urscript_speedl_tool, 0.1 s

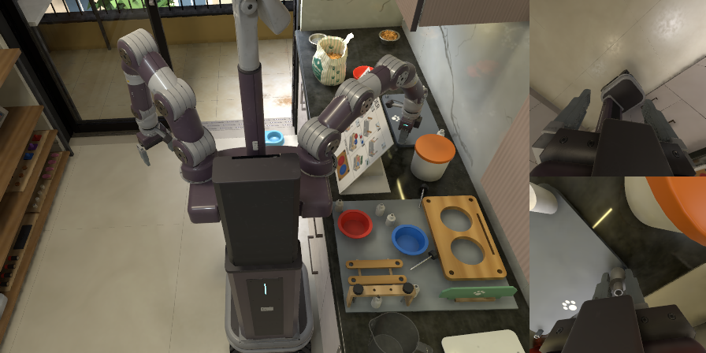R 517 1218 1208, 1 100 0, -47 1 -88, 27. L -434 1116 1052, 0 100 0, 75 0 67, 94. Base. Camera 1260, -3 77 64, 100 4 0

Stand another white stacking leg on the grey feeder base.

speedl(in_tool([0.007, -0.009, -0.029, 0.00, 0.00, 0.00]), a=5) # right
rq_move(130) # right
speedl(in_tool([0.000, 0.000, 0.000, 0.00, 0.00, 0.00]), a=5) # left
rq_move(0) # left
set_base([0.000, 0.000, 0.00])
